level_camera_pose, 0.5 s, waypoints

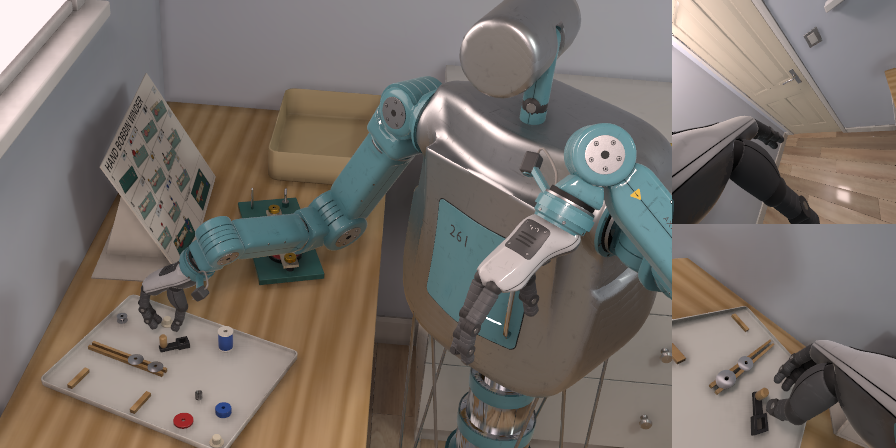R -257 1126 1358, 0 100 0, -95 0 31, 23, tips 15 28 124, 24 66 125, 6 66 125. L 215 684 839, 0 100 0, 76 0 65, 96, tips 15 12 123, 21 -106 124, 4 -106 125. Base. Camera 1188, 3 55 83, 100 -5 0
R436781590500600500405500531023t500500500i500500500m500500500 L554671460500600500576500565096t500500500i500500500m500500500 B500500500

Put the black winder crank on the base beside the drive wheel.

R435789587499600499405500530022t500500501
